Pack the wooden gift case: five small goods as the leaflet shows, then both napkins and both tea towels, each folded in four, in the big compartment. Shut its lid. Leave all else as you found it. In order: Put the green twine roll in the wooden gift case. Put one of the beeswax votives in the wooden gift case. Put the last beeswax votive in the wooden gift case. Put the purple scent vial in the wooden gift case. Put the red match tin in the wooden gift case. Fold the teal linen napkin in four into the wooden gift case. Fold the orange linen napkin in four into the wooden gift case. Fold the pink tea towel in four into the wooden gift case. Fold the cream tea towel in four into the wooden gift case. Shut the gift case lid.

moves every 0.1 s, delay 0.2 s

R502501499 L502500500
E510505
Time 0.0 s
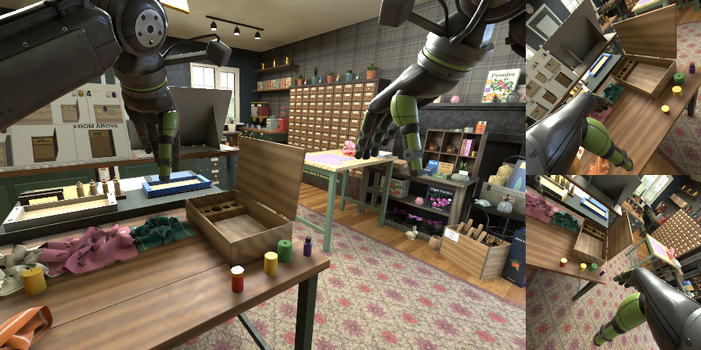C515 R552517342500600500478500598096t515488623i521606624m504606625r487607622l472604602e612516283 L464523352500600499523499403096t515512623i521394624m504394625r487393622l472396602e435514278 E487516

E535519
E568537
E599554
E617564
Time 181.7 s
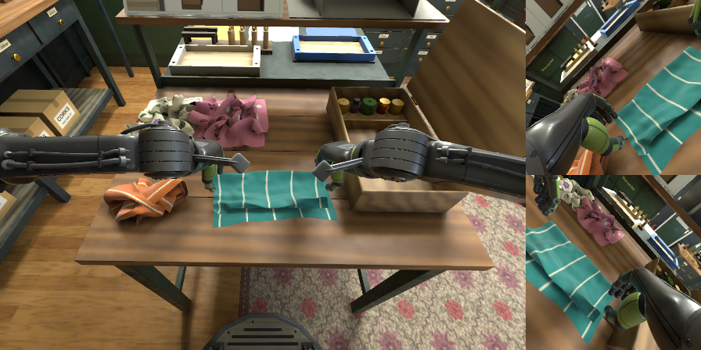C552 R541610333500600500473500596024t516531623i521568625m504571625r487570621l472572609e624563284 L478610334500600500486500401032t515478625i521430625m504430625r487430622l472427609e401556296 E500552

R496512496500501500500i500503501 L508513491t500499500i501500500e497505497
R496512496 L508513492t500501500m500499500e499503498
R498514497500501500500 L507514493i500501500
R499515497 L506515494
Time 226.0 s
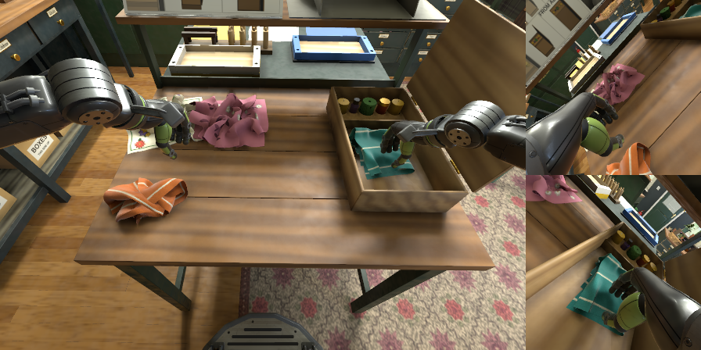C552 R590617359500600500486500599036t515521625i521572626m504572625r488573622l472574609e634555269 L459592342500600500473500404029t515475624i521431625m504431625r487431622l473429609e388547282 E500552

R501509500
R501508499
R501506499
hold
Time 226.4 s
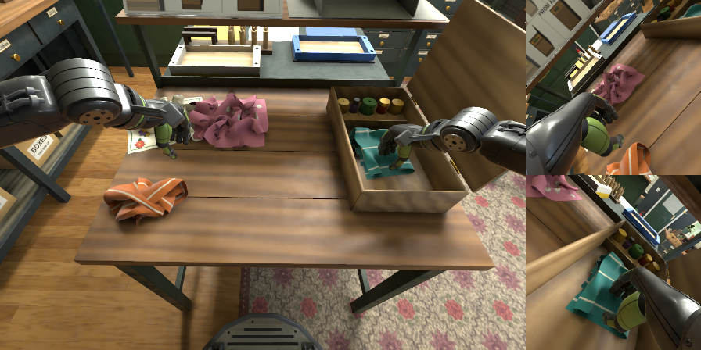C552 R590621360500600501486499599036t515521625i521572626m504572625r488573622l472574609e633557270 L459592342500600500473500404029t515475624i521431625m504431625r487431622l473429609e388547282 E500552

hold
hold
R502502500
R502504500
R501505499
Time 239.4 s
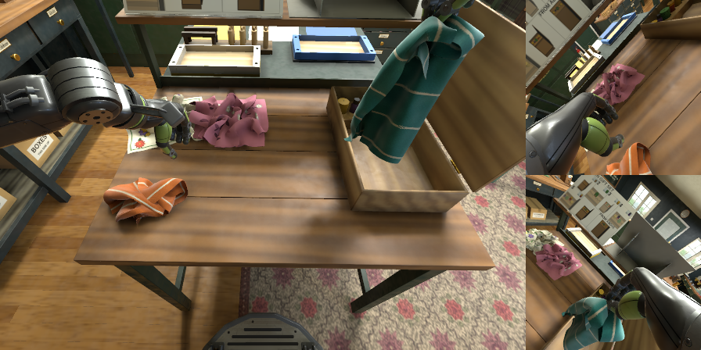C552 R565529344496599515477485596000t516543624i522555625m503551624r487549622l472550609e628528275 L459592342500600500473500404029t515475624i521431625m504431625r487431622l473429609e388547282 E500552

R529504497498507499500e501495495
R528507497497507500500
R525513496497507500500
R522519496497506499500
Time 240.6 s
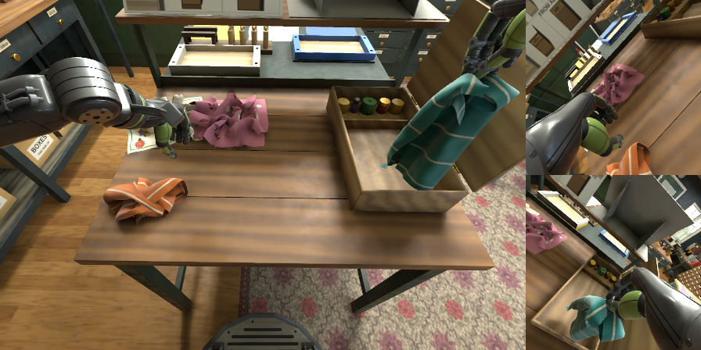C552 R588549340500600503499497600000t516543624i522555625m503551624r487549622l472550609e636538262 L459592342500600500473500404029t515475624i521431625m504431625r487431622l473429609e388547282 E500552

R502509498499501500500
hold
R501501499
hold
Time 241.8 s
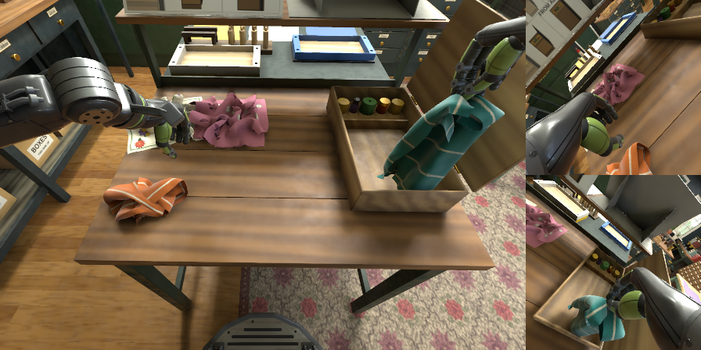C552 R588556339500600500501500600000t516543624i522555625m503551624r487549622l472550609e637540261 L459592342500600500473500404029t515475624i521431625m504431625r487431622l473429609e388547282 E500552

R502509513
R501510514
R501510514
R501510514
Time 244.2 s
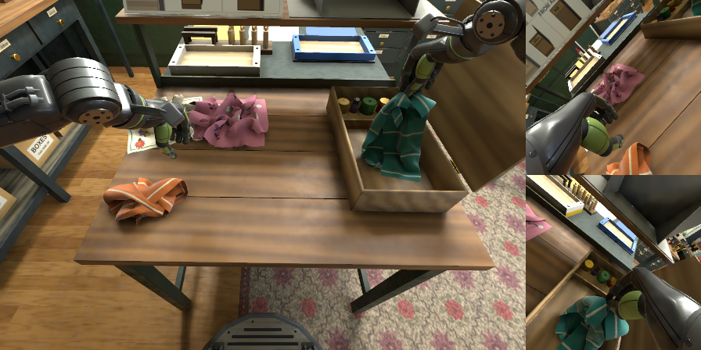C552 R588579375500600500501500600000t516544624i522555625m503551624r487549622l472550609e626544283 L459592342500600500473500404029t515475624i521431625m504431625r487431622l473429609e388547282 E500552

R502512513
R501512512
R501513512
R501514511
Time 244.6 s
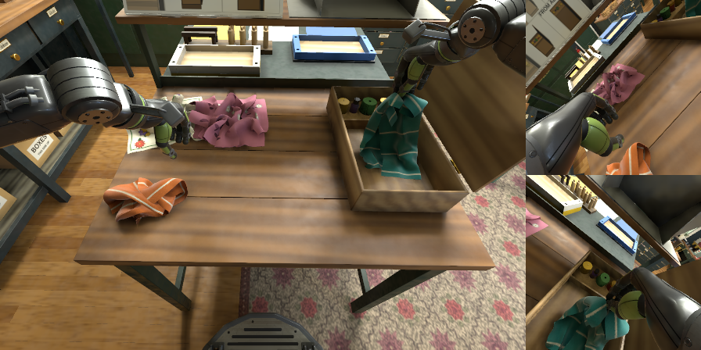C552 R589584382500600500501500600000t516544624i522555625m503551624r487549622l472550609e623544287 L459592342500600500473500404029t515475624i521431625m504431625r487431622l473429609e388547282 E500552

R501515509
R501516509
R501516509
R502513507
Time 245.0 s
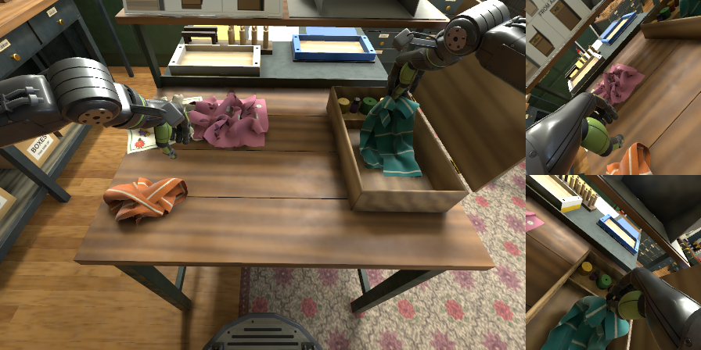C552 R588589387500600500501500600000t516544624i522555625m503551624r487549622l472550609e620547291 L459592342500600500473500404029t515475624i521431625m504431625r487431622l473429609e388547282 E500552

R501509504
R501506502
hold
hold
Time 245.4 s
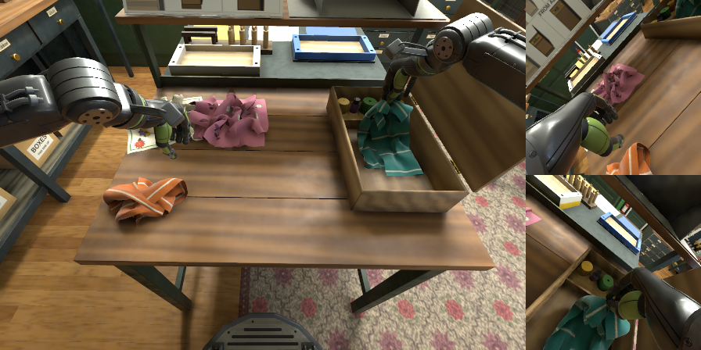C552 R588595390500600500501500600000t516544624i522555625m503551624r487549622l472550609e617549293 L459592342500600500473500404029t515475624i521431625m504431625r487431622l473429609e388547282 E500552

hold
hold
R501495495
R501488491
R501480486
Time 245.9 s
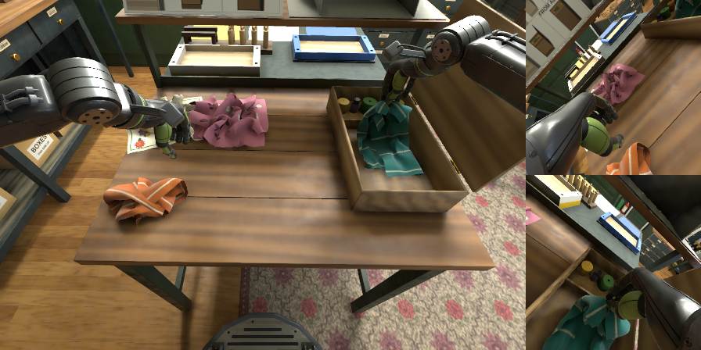C552 R589595390500600500501500600000t516544624i522555625m503551624r487549622l472550609e617549293 L459592342500600500473500404029t515475624i521431625m504431625r487431622l473429609e388547282 E500552

R500475482
R500473480
R500473480e505485493
R500473481e503484495
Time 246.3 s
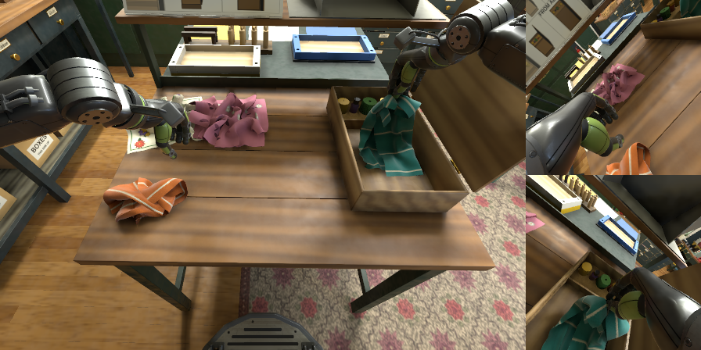C552 R588586384500600500501500600000t516544624i522555625m503551624r487549622l472550609e621547289 L459592342500600500473500404029t515475624i521431625m504431625r487431622l473429609e388547282 E500552

R500473481e503485494
R499473481
R499472482
R499472483501499501500
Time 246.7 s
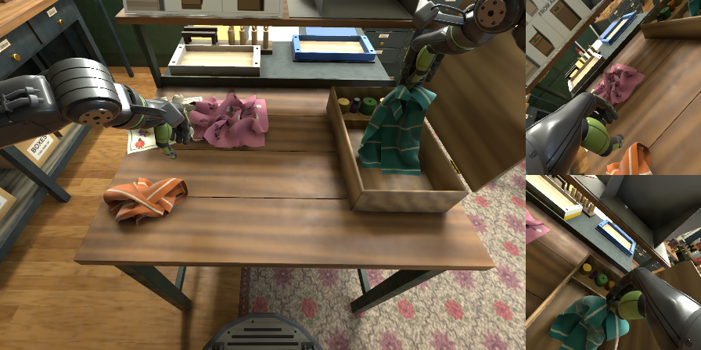C552 R588574376501600501501499600000t516544624i522555625m503551624r487549622l472550609e625542284 L459592342500600500473500404029t515475624i521431625m504431625r487431622l473429609e388547282 E500552

R499471484502499501500
R498470486503499500500
R497469487504498500500
R497469488505498500500
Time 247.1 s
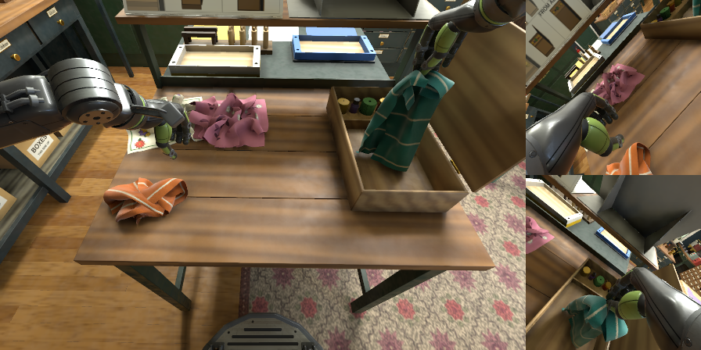C552 R587561370500600503500497600000t516544624i522555625m503551624r487549622l472550609e627538280 L459592342500600500473500404029t515475624i521431625m504431625r487431622l473429609e388547282 E500552

R498469489505498501500
R497470489505498501500e496486501
R497469489505498500500e496484500
R496469489505498500500
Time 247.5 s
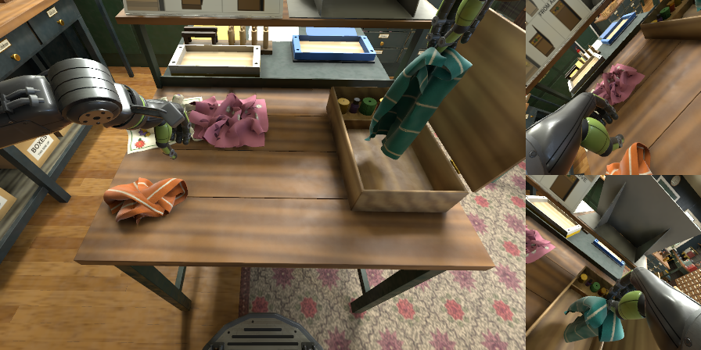C552 R585547365499599510498490599000t516544624i522555625m503551624r487549622l472550609e628535278 L459592342500600500473500404029t515475624i521431625m504431625r487431622l473429609e388547282 E500552

R494470489505497500500
R489473489506497501500
R485475488506497501500
R480479487505497501500
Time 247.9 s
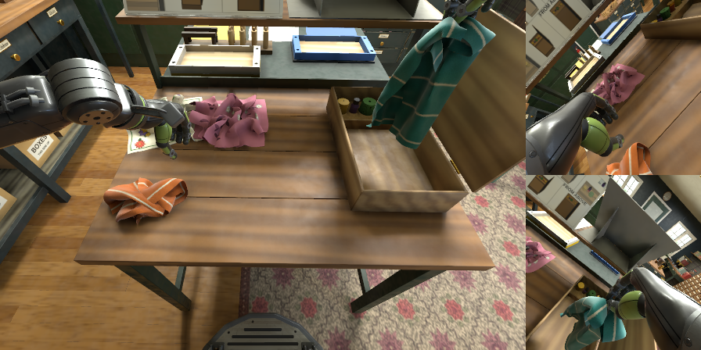C552 R582534361499598518494482598000t516543624i522555625m503551624r487549622l472550609e628531276 L459592342500600500473500404029t515475624i521431625m504431625r487431622l473429609e388547282 E500552

R476483487504497500500
R473487488504497501500
R472490489504497501500e488486510
R471493489504497501500e487485510
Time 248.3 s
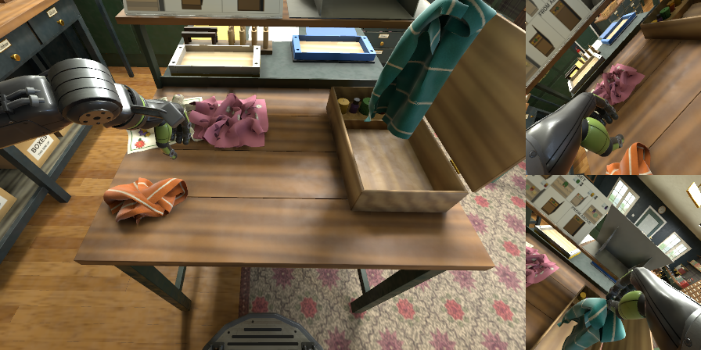C552 R572525357497597525490475596000t516543624i522555625m503551624r487549622l472550609e627528276 L459592342500600500473500404029t515475624i521431625m504431625r487431622l473429609e388547282 E500552

R471493488504497501500
R471492488503497501500
R471492488503497501500
R471492488504497501500
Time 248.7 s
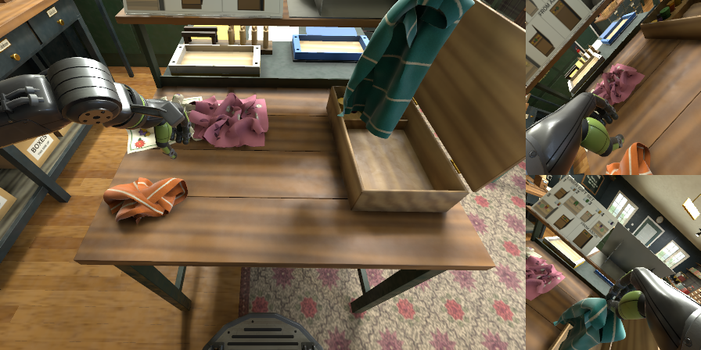C552 R559521353495595531486469594000t516543624i522555625m503551624r487549622l472550609e624524278 L459592342500600500473500404029t515475624i521431625m504431625r487431622l473429609e388547282 E500552

R471493489504497501500
R471493489504497501500
R471492489504497501500
R471492488504497501500e477480512
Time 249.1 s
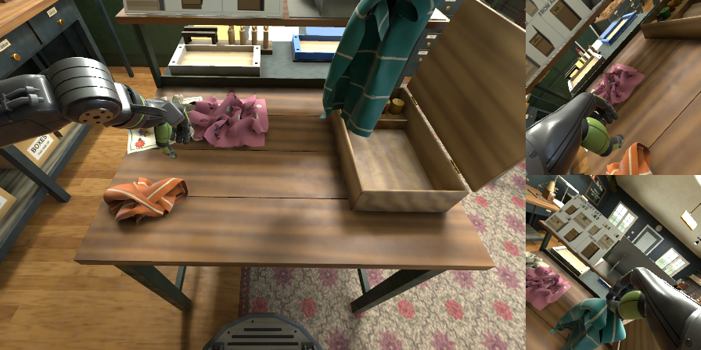C552 R546517348492593535483464592000t516543624i522555625m503551624r487549622l472550609e620520282 L459592342500600500473500404029t515475624i521431625m504431625r487431622l473429609e388547282 E500552

R472492488504497500500
R477494490503497500500
R484496493502498501500
R493499496501499501500
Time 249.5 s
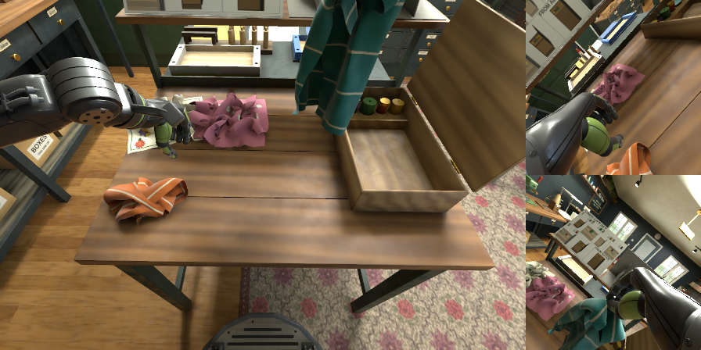C552 R533513344491591540479459589000t516543624i522555625m503551624r487549622l472550609e614515285 L459592342500600500473500404029t515475624i521431625m504431625r487431622l473429609e388547282 E500552

hold
hold
hold
hold
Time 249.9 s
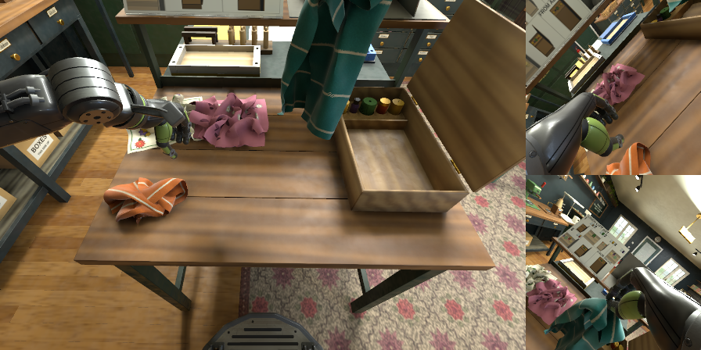C552 R530512343489591541478457588000t516543624i522555625m503551624r487549622l472550609e612513287 L460592342500600500473500404029t515475624i521431625m504431625r487431622l473429609e388547282 E500552

hold
hold
hold
hold
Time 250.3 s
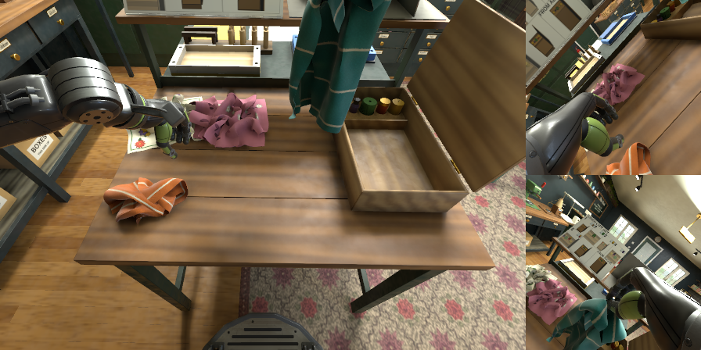C552 R530512343489591541478458588000t516543624i522555625m503551624r487549622l472550609e612514287 L460592342500600500473500404029t515475624i521431625m504431625r487431622l473429609e388547282 E500552

hold
E500491
E500472
E500454
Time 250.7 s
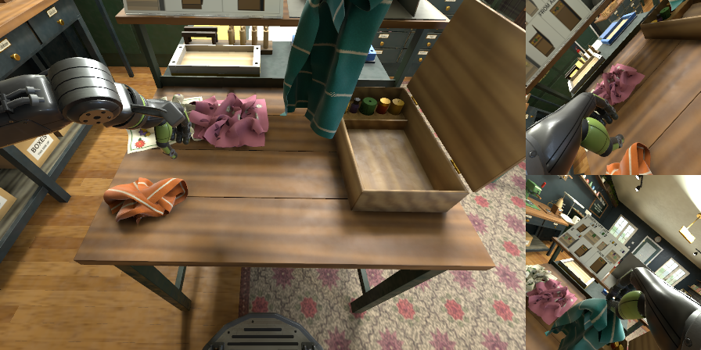C551 R530513343489591541478458588000t516543624i522555625m503551624r487549622l472550609e612514286 L460592342500600500473500404029t515475624i521431625m504431625r487431622l473429609e388547282 E500552

E500451
hold
hold
hold
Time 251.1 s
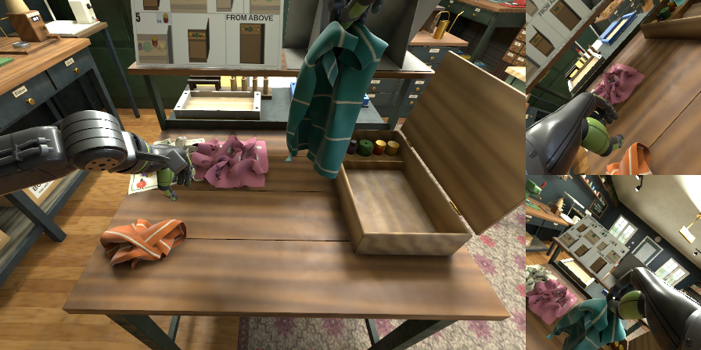C542 R530516341489591541478458588000t516543624i522555625m503551624r487549622l472550609e612517284 L460595340500600500473500404029t515475624i521431625m504431625r487431622l473429609e388551280 E500542

hold
hold
hold
hold
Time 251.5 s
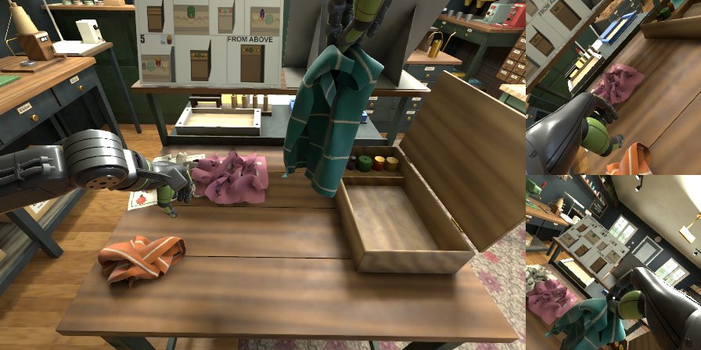C540 R530517340489591541478458588000t516543624i522555625m503551624r487549622l472550609e612518283 L460596339500600500473500404029t515475624i521431625m504431625r487431622l473429609e388551280 E500540

hold
hold
hold
hold
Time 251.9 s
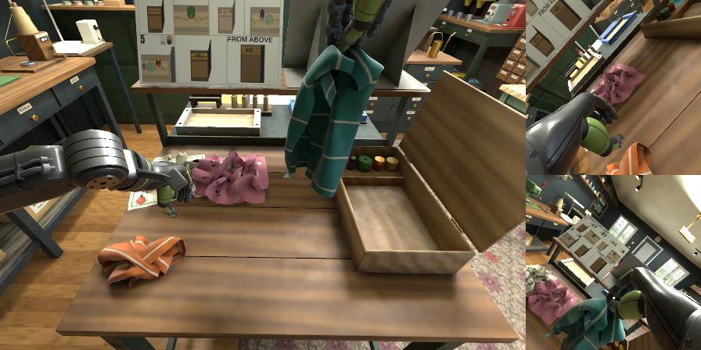C540 R530517340489591541478458588000t516543624i522555625m503551624r487549622l472550609e612518283 L460596339500600500473500404029t515475624i521431625m504431625r487431622l473429609e388551280 E500540

hold
hold
hold
hold
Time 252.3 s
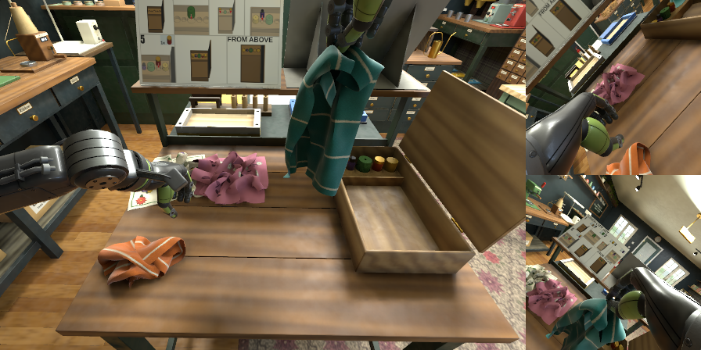C540 R530517340489591541478458588000t516543624i522555625m503551624r487549622l472550609e612518283 L460596339500600500473500404029t515475624i521431625m504431625r487431622l473429609e388551280 E500540

hold
hold
hold
hold
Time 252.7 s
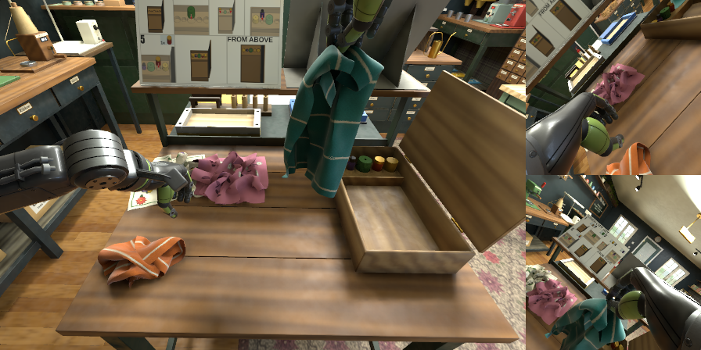C540 R530517340489591541478458588000t516543624i522555625m503551624r487549622l472550609e612518283 L460596339500600500473500404029t515475624i521431625m504431625r487431622l473429609e388551280 E500540

hold
hold
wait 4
R500500500 L502499500501498497500t500508500i500492500m500493500r500492500l500492500
R498500501500501500500 L503496501502496494500m500492500r500491500
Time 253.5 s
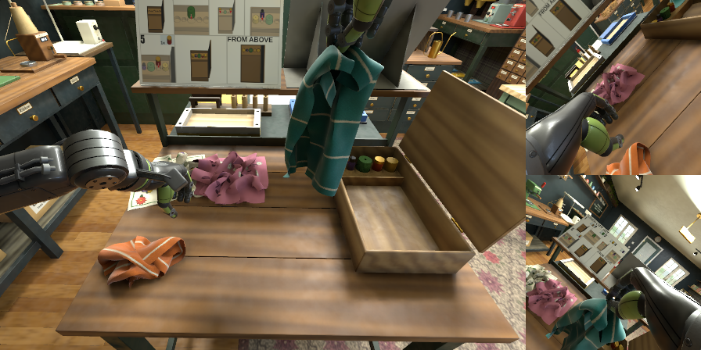C540 R530517340489591541478458588000t516543624i522555625m503551624r487549622l472550609e612518283 L460596339500600500473500404029t515475624i521431625m504431625r487431622l473429609e388551280 E500540

R495501503500502500500 L504494502502494491500
R493501504501502500500 L506492502503493488500l500498500
R493501505501503500500 L506492503504492487500
R494501505500503500500 L506491503504492487500e491501484
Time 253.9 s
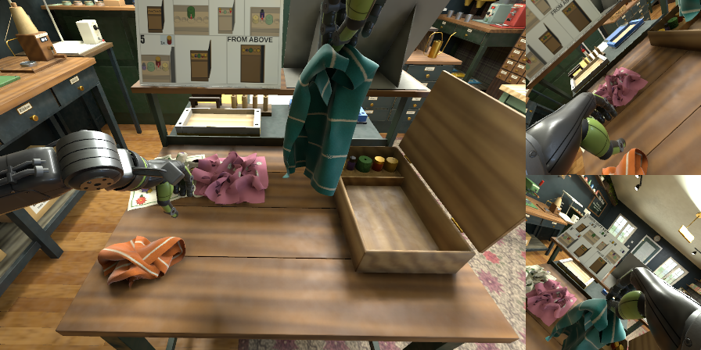C540 R528516341490591541480458588000t516543624i522555625m503551624r487549622l472550609e610517285 L461594340510599503480505402044t515482624i521424625m504424625r487423622l472421609e387552278 E500540

R494501504500502500500 L507492503503492487500
R494500504500502500500 L507492503503492487500
R493500505500503500500 L507492502503492487500
R493501505 L506492502504492487500
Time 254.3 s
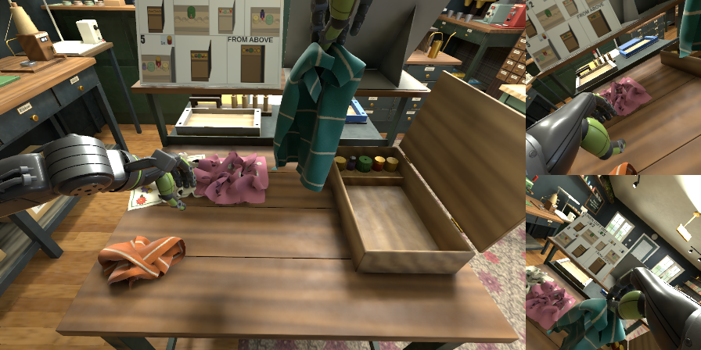C540 R524517344492590542483457589000t516543624i522555625m503551624r487549622l472550609e606515287 L464590342528595510493513401044t515483624i521423625m504423625r487422622l472421609e385553275 E500540

R493501504501502500500 L507492502504492487500
R494501504501503500500 L507492503503492487500
R493501504500503500500 L507492503503492487500
R493500505500503501500 L507493502503491487500
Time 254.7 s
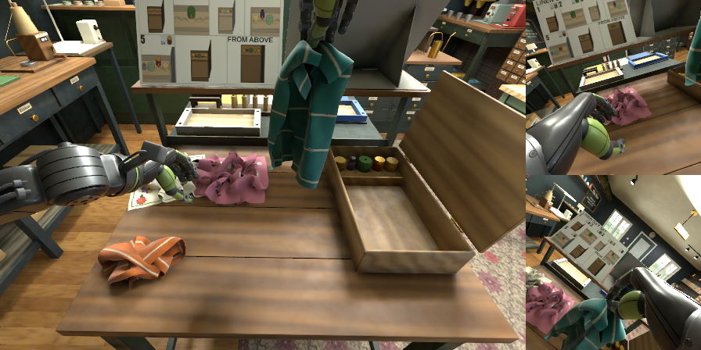C540 R521516347494590542486457589000t516543624i522555625m503551624r487549622l472550609e602513289 L467586344545587519508518402044t515483624i521423625m504423625r487422622l472421609e384555273 E500540

R493500505 L508493502504491487500
R493501504500502500500 L508493503504492487500
R494501505500503500500 L508493502504492487500
R493500505 L508493502503492487500
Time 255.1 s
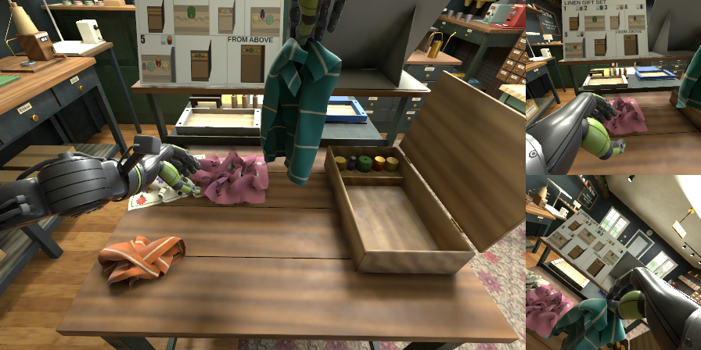C540 R517516349495590542489457590000t516543624i522555625m503551624r487549622l472550609e597512291 L470582346557576530525519405044t515483624i521423625m504423625r487422622l472421609e384558273 E500540

R494500504501502500500 L508493502503492487500e496504494
R493501504500503500500 L508493503504492487500
R493501505500503500500 L508493503504492486500
R493501504500502500500e476491503 L508493503503492487500
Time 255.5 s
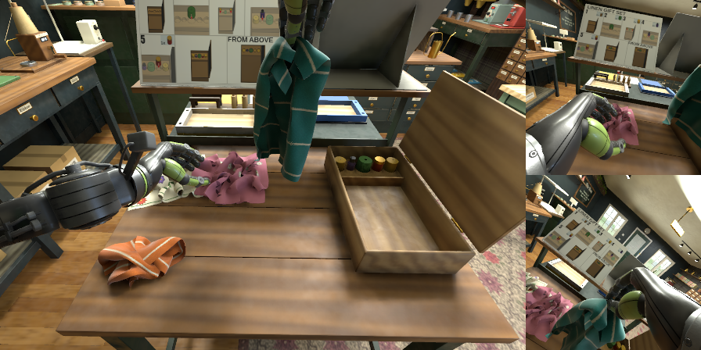C540 R514517352497590543493457590000t516543624i522555625m503551624r487549622l472550609e593511293 L473578348567562541540517410044t515483624i521423625m504423625r487422622l472421609e385562274 E500540

R494501504501502500500 L508493502503492487500
R494500504501503500500 L509493502504492487500
R493500505500503500500 L509493502504492487500
R493501505500502500500 L509493503503491487500
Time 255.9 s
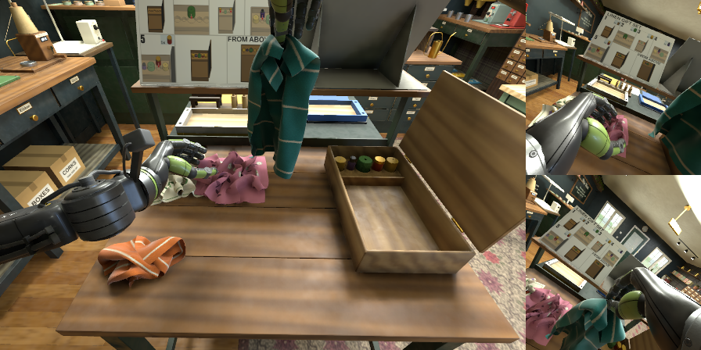C540 R510516354499590543496457590000t516544624i522555625m503551624r487549622l472550609e588509293 L476574350572546552553512416044t515483624i521423625m504423625r487422622l472421609e387566277 E500540

R494501504500502501500 L509493503503491487500e506509505
R494501504500502501500 L509493503503492487500
R495501503500502500500 L508495502503494490500
R496501502 L506497501502495493500
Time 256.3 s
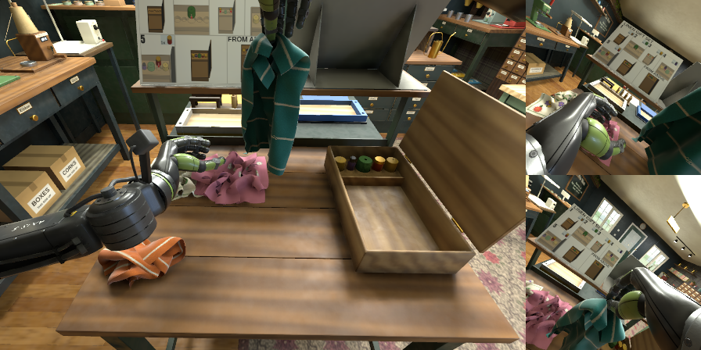C540 R507516357500591542500458591000t516544624i522555625m503551624r487549622l472550609e583508295 L479570352572529563565505424044t515483624i521423625m504423625r487422622l472421609e393572282 E500540

R499500500501501500500 L503498500501497496500e498507495
L502500499
hold
hold
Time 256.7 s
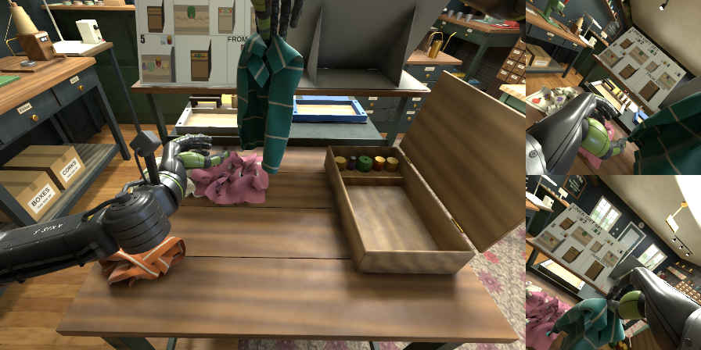C540 R505516358501590543501457590000t516544624i522555625m503551624r487549622l472550609e580507295 L480568353570521568570500428044t515483624i521423625m504423625r487422622l472421609e397576285 E500540

hold
hold
hold
hold
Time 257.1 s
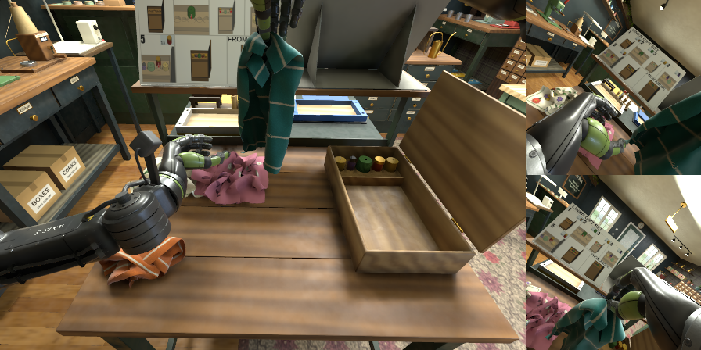C540 R505516358501590543501457590000t516544624i522555625m503551624r487549622l472550609e580507295 L480568353570521568570500428044t515483624i521423625m504423625r487422622l472421609e397577285 E500540

hold
R502501498
hold
hold
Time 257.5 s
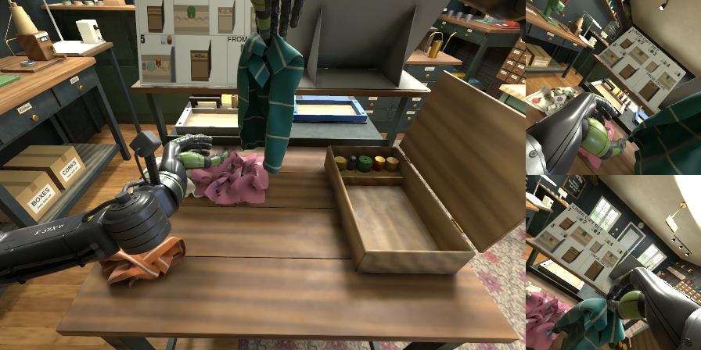C540 R505516358501590543501457590000t516544624i522555625m503551624r487549622l472550609e580507295 L480568353570521568570500428044t515483624i521423625m504423625r487422622l472421609e397577285 E500540

hold
hold
hold
hold
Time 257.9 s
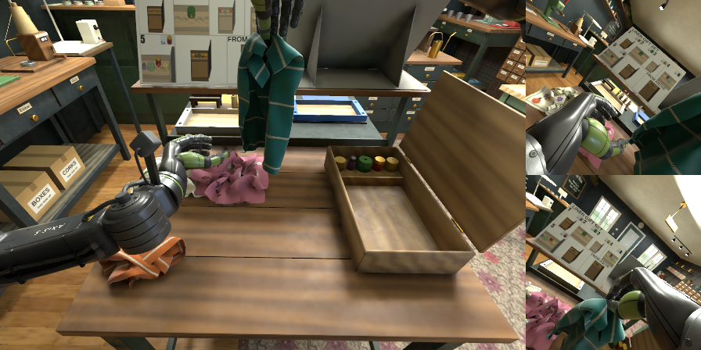C540 R505516358501590543501457590000t516544624i522555625m503551624r487549622l472550609e580507295 L480568353570521568570500428044t515483624i521423625m504423625r487422622l472421609e397577285 E500540

hold
hold
hold
hold
